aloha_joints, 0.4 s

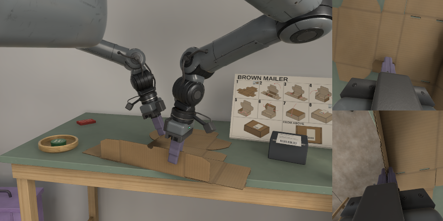R joints 76 28 -107 98 -59 -11 62, 420 -80 57, -1 18 -98, 100 8 1, 7. L joints 72 21 -95 63 -52 0 43, 601 68 65, 14 -35 -93, -99 -8 -12, 0. Torso joints 617. Base. Camera -244 -423 376, 85 48 -23, 49 -87 2
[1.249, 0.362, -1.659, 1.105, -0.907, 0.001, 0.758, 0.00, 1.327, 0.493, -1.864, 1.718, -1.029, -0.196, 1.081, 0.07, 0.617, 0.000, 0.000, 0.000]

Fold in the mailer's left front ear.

[1.275, 0.631, -1.594, 1.613, -1.079, -0.131, 0.983, 0.01, 1.326, 0.492, -1.864, 1.714, -1.030, -0.189, 1.079, 0.00, 0.617, 0.000, 0.000, 0.000]
